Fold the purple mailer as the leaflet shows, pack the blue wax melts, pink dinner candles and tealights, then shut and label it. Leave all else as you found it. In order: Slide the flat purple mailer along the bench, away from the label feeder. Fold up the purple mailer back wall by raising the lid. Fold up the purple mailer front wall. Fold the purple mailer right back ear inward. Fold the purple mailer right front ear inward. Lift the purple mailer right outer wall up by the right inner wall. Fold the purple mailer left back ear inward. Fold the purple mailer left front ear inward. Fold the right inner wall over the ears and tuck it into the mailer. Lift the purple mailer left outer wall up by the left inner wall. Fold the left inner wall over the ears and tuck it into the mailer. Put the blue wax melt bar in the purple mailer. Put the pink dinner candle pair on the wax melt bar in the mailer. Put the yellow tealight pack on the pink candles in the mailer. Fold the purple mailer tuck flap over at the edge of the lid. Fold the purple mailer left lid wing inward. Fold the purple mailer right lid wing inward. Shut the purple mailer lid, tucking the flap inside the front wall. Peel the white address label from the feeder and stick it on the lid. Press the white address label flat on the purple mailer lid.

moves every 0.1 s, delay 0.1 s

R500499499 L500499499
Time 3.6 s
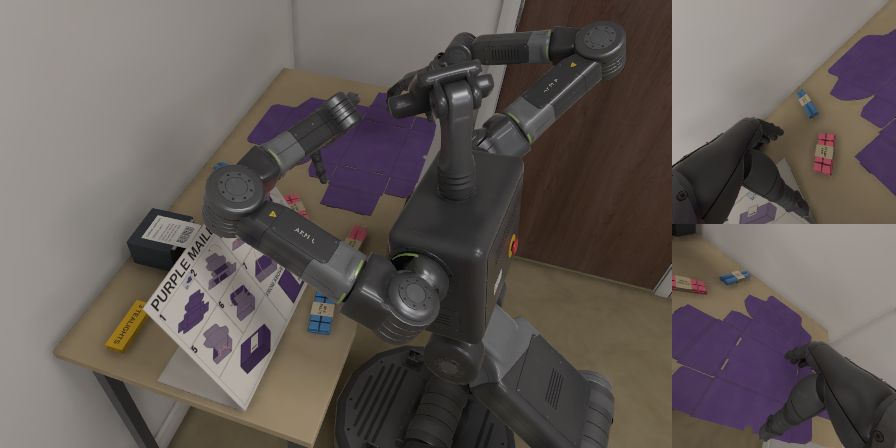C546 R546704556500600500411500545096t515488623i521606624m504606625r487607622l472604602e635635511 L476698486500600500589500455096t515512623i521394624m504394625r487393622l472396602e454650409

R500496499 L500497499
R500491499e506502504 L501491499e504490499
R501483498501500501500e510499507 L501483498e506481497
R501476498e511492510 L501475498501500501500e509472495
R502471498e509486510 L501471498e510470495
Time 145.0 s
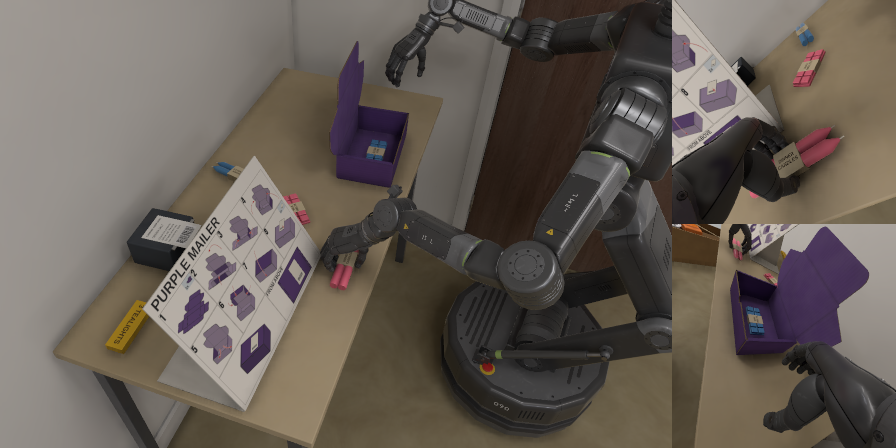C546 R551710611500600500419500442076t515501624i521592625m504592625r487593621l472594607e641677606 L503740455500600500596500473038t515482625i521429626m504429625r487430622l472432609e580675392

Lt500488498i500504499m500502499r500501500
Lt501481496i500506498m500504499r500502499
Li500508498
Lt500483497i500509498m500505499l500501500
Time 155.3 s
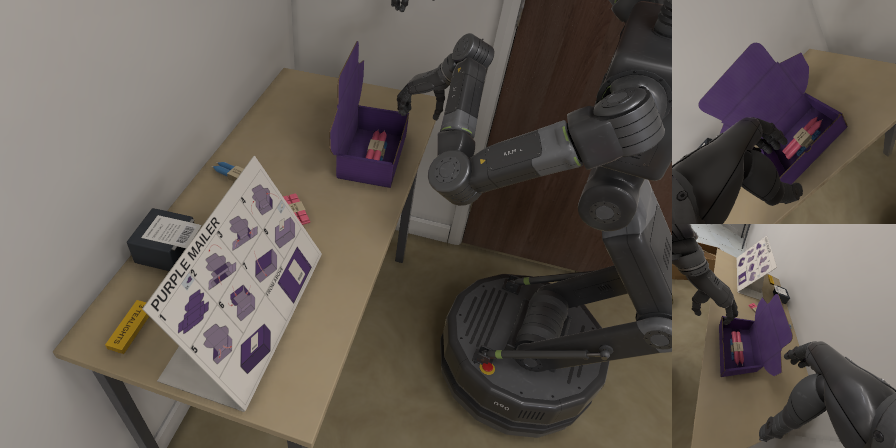C546 R551652611500600500418500442096t515488623i521606624m504606626r487607622l472605602e645605614 L552695545500600500588500453062t515492625i521416626m504415625r487415622l472413609e561683463

hold
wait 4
B502500504
B505501511
B508501518
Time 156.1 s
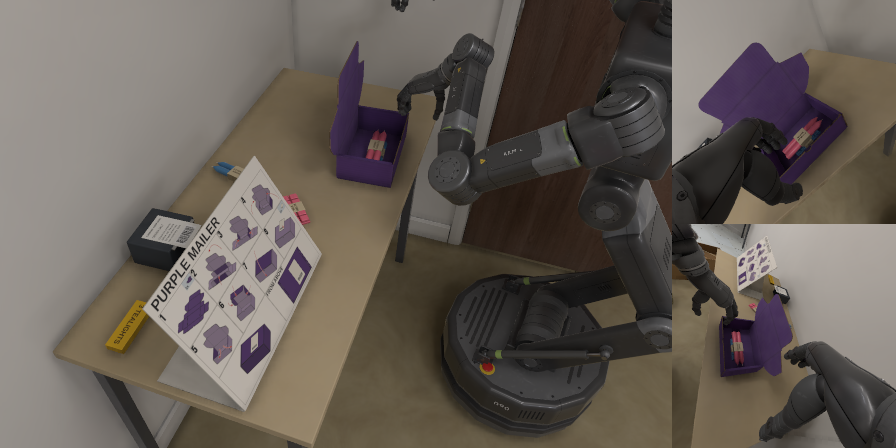C546 R550652610500600500419500442096t515488623i521606624m504606626r487607622l472605602e643606614 L552695544500600500589500454062t515492625i521416626m504415625r487415622l472413609e560683463

B511502525
B515502531
B518503538
B521504544
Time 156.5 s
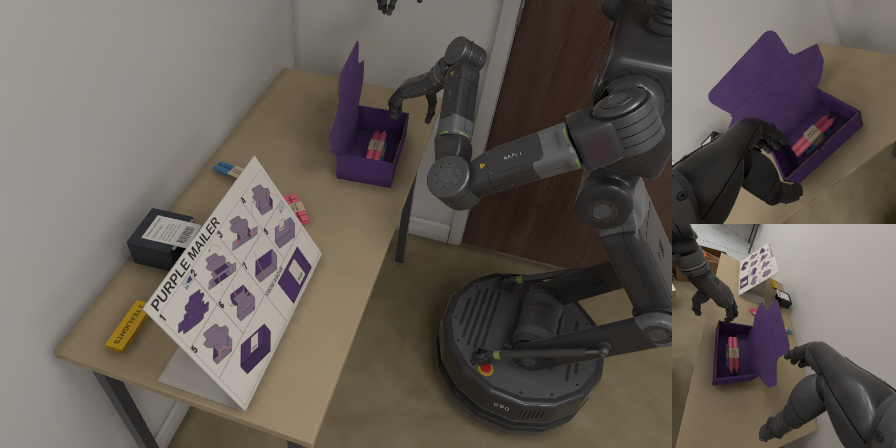C546 R537652604500600500423500436096t515488623i521606624m504606626r487607622l472605602e627606615 L543695538500600500592500460062t515492625i521416626m504415625r487415622l472413609e558683456

B523505550
B526505556
B528506562
B530506567
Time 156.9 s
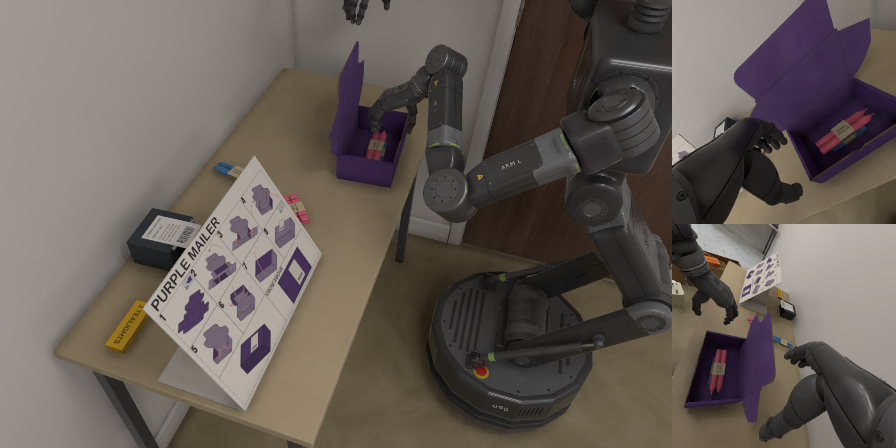C546 R513653588500600500434500425096t515488623i521606624m504606626r487607622l472605602e599606611 L529695523500600500597500474062t515492625i521416626m504415625r487415622l472413609e555683444

B532507571
B534507575
B537508579
B537508581
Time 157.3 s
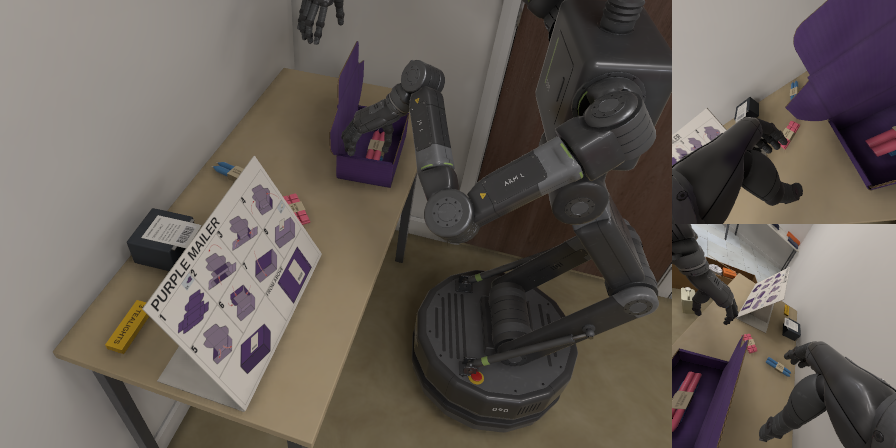C546 R484653560500600500451500413096t515488623i521606624m504606626r487607622l472605602e562606600 L512695500500600500600500495062t515492625i521416626m504415625r487415622l472413609e555683428

L501499499 B539509585
B539509587
B540509588
R502499499 B540509589
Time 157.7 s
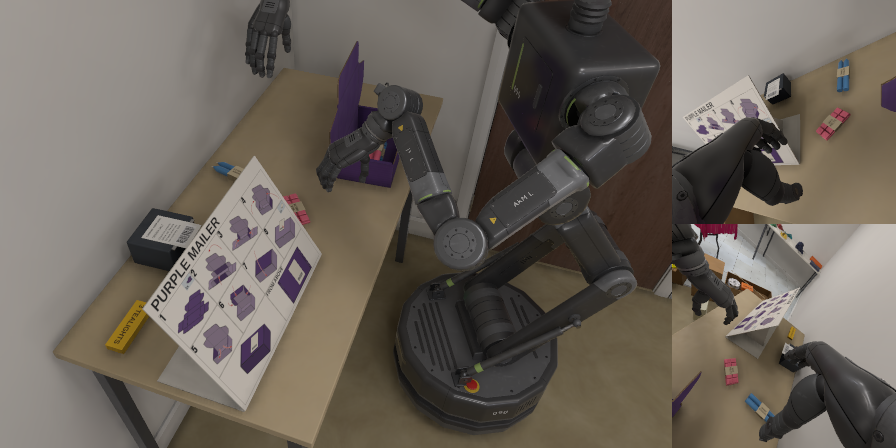C546 R457653520500600500473500404096t515488623i521606624m504606626r487607622l472605602e524605578 L499695469500600500598500519062t515492625i521416626m504415625r487415622l472413609e558683409

B542509591
B541509590
B541510590
B541510589
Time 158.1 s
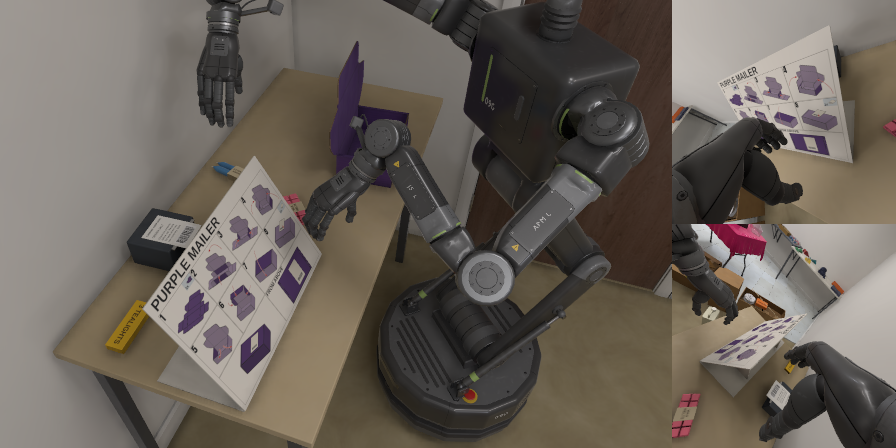C546 R440653473500600500498500400096t515488623i521606624m504606626r487607622l472605602e490606545 L494695434500600500590500543062t515492625i521416626m504415625r487415622l472413609e567683390

B540509587
B538508585
B537508582
B536508579
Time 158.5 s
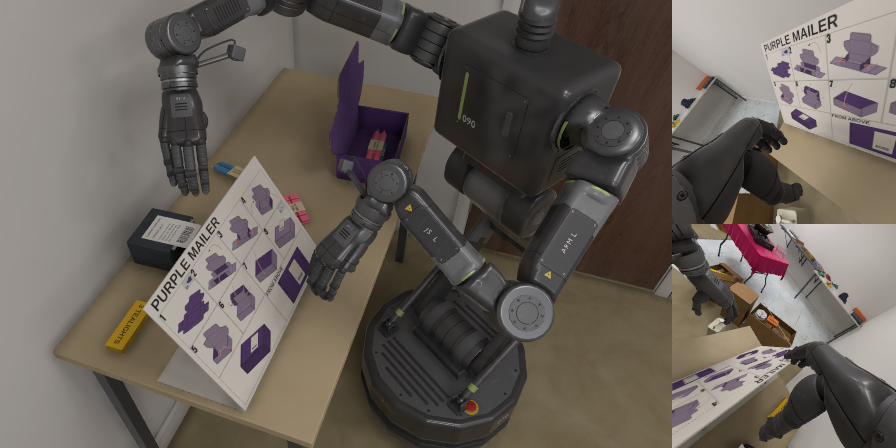C546 R437653423500600500523500403096t515488623i521606624m504606626r487607622l472605602e467605507 L498695400500600500577500564062t515492625i521416626m504415625r487415622l472413609e579683376

B535508576
B533507572
B531506566
B528505561
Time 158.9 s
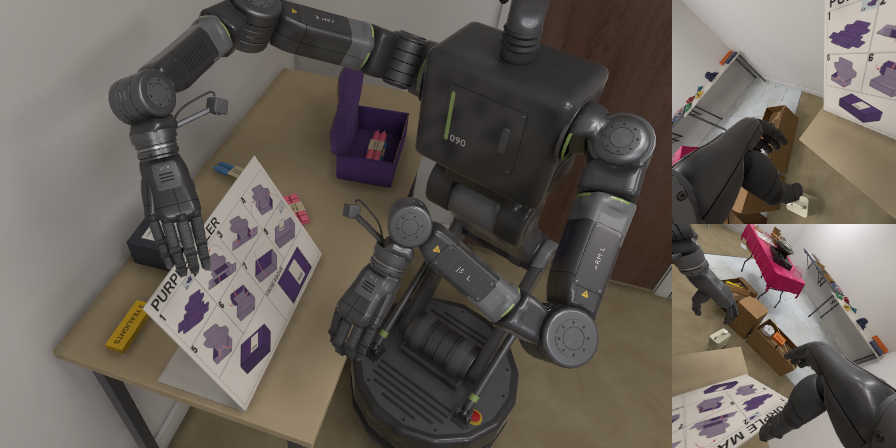C546 R443653382500600500543500410096t515488623i521606624m504606626r487607622l472605602e455605471 L509695372500600500561500579062t515492625i521416626m504415625r487415622l472413609e592683365

B525505557
B523505551
B521504545
B518503539
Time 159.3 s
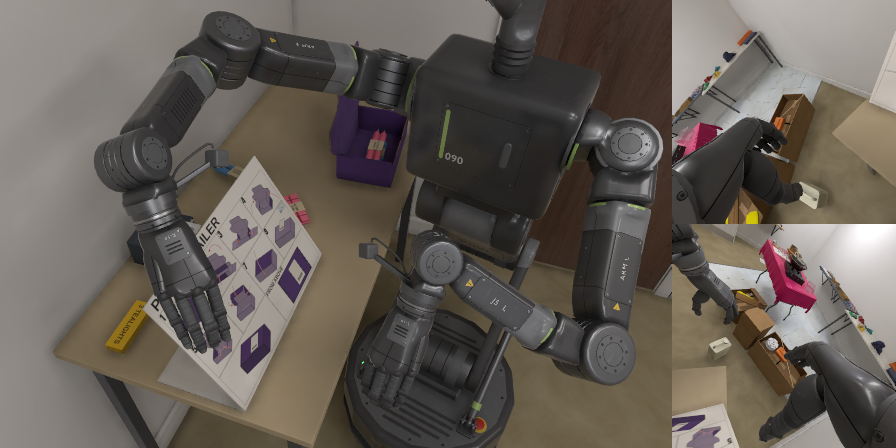C546 R453653353500600500557500418096t515488623i521606624m504606626r487607622l472605602e451605445 L520695353500600500548500588062t515492625i521416626m504415625r487415622l472413609e602683360

B515502533
B512502525
B509502518
B505501511
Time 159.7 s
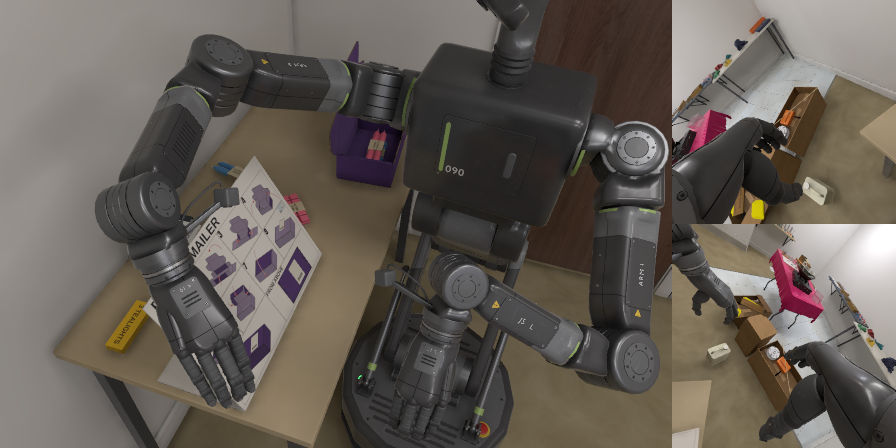C546 R461653337500600500564500423096t515488623i521606624m504606626r487607622l472605602e451605430 L527695343500600500540500592062t515492625i521416626m504415625r487415622l472413609e608683358

B502500505
hold
hold
hold
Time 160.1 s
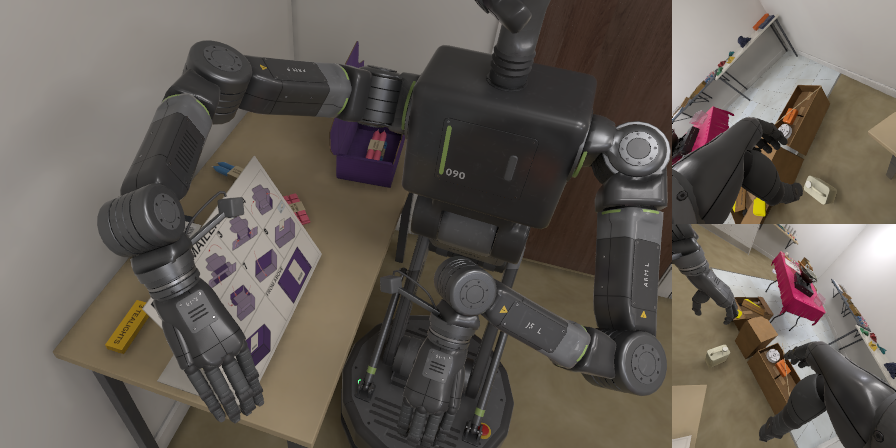C546 R462653335500600500565500424096t515488623i521606624m504606626r487607622l472605602e451605429 L528695342500600500539500592062t515492625i521416626m504415625r487415622l472413609e608683358

hold
hold
hold
hold
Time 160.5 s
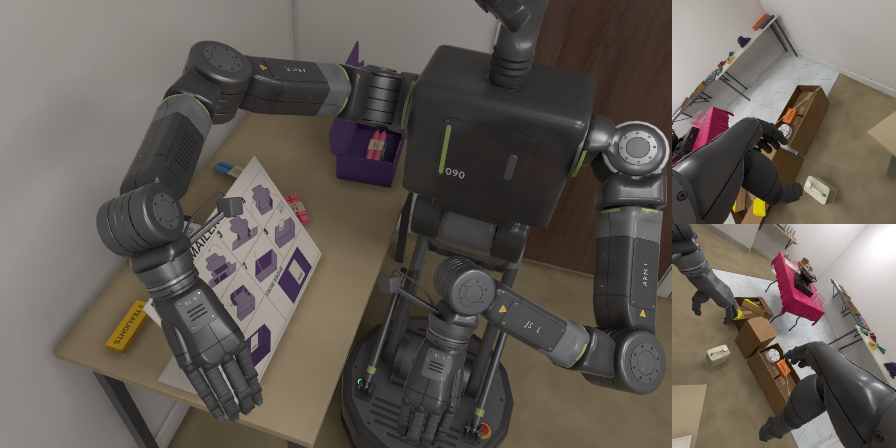C546 R462653335500600500565500424096t515488623i521606624m504606626r487607622l472605602e451606428 L528695342500600500539500592062t515492625i521416626m504415625r487415622l472413609e608683358

hold
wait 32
R480503515500505500500e487509516
R458508530500510500500e477513533
R440512542500514500500e473513545
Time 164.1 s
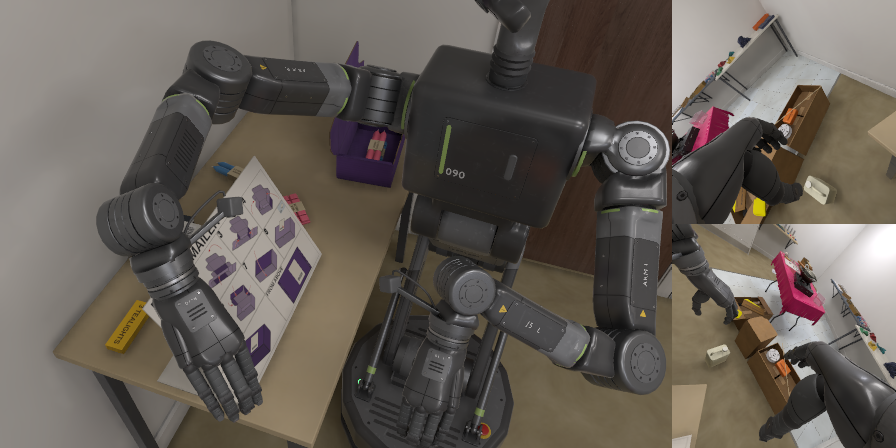C546 R459654338500600500562500422096t515488623i521606624m504606626r487607622l472605602e447608434 L529695342500600500539500592062t515492625i521416626m504415625r487415622l472413609e608683358

R440511543500514500500e477515543
R441511541500514500500
R443512540500514500500
R444514540500515500500
